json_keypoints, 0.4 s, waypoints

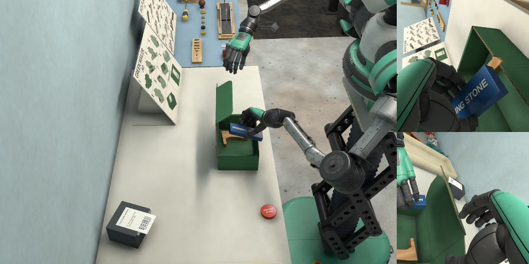R 439 -245 1092, 17 33 -93, 46 81 37, 58, tips 15 10 124, 21 83 126, 4 83 126, -12 84 121, -27 83 111. L 412 -46 945, 62 -3 -79, 5 100 0, 39, tips 15 -19 124, 21 -73 125, 4 -74 126, -12 -70 121, -28 -69 109. Base. Camera 555 1148 2085, 3 -72 -69, -100 0 -4
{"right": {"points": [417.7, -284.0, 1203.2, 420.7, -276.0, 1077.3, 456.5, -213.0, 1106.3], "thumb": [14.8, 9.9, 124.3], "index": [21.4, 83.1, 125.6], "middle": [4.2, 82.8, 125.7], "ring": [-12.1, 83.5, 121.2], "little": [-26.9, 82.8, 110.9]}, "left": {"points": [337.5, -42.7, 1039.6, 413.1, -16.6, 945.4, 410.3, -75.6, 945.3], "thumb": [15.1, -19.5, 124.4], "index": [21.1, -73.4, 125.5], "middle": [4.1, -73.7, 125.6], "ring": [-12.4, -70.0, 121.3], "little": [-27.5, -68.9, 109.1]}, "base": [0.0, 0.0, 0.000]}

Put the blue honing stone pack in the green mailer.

{"right": {"points": [417.2, -283.7, 1203.4, 420.2, -275.8, 1077.5, 456.1, -212.7, 1106.6], "index": [21.3, 83.2, 125.9], "middle": [4.3, 83.0, 125.8], "ring": [-12.1, 82.9, 121.6], "little": [-27.8, 86.7, 109.1]}, "left": {"points": [365.6, -44.4, 1034.4, 434.8, -25.8, 935.7, 432.7, -69.8, 935.7], "thumb": [15.7, -50.7, 115.3], "index": [20.1, -55.5, 121.4], "middle": [3.9, -63.0, 122.2], "ring": [-12.3, -68.0, 120.6], "little": [-27.4, -69.3, 109.1]}}
